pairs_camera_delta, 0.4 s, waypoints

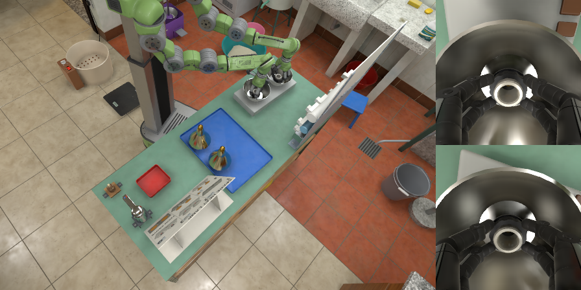R 230 -321 1641, -9 47 88, 50 -74 44, 36, tips 19 -26 146, 18 26 146, -18 26 146, -18 -27 146. L 383 -431 1713, -9 46 88, -68 -68 29, 37, tips 19 27 146, 18 -27 146, -18 -25 146, -18 25 146. Base. Camera 1356, 9 -46 -88

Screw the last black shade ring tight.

R: position x=+0 y=+0 z=+0 rotation rx=-4.4 ry=+25.2 rz=+47.4 grip=-15 thumb thumb_x=+0 thumb_y=+11 thumb_z=-3 index index_x=+0 index_y=-18 index_z=-6 middle middle_x=+0 middle_y=-17 middle_z=-5 ring ring_x=+0 ring_y=+19 ring_z=-6 | L: position x=+0 y=+2 z=+0 rotation rx=-4.7 ry=+24.4 rz=+46.7 grip=-15 thumb thumb_x=-1 thumb_y=-12 thumb_z=-3 index index_x=+0 index_y=+18 index_z=-5 middle middle_x=+0 middle_y=+17 middle_z=-5 ring ring_x=+0 ring_y=-17 ring_z=-5 | base forward=+0 left=+0 turn_left=+0.0
